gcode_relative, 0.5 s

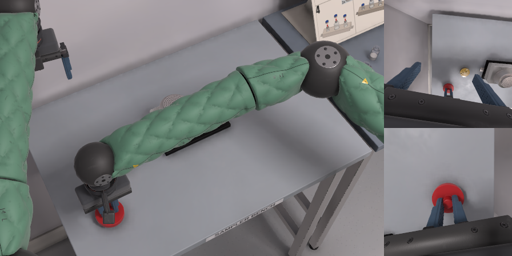R 659 432 37, 0 0 -100, 0 100 0, 18. L 902 455 262, 0 0 -100, -14 -99 0, 110. Camera 116 528 1135, 49 -28 -83, -49 -87 1

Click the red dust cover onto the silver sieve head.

T1 G91 G1 X38.6 Y-67.2 Z64.4 A-0.3 B0.1 C0.1 S0.0
T2 G91 G1 X0.1 Y-0.6 Z0.1
